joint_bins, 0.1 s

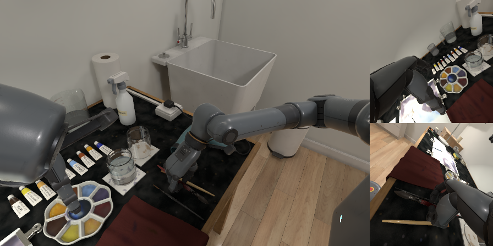R joints 23 59 -40 128 68 -60 -17, 452 -102 40, 1 -2 -100, 28 96 -1, 0, tips 17 35 107, 25 56 109, 6 44 67, -13 40 59. L joints 75 78 -57 113 -107 76 -125, 541 152 259, 0 0 -100, -100 0 0, 96, tips 17 13 122, 29 -106 124, 6 -107 125, -18 -107 121. Torso joints 585. Camera 248 190 570, 43 -64 -63, -81 -58 3

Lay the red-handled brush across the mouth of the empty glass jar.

128 128 128 128 128 128 128 0 128 128 128 128 128 128 128 128 128 128 128 128 128 128 128 128 128 128 128 255 128 128 128 128 128 128 128 128 128 128 128 128 128
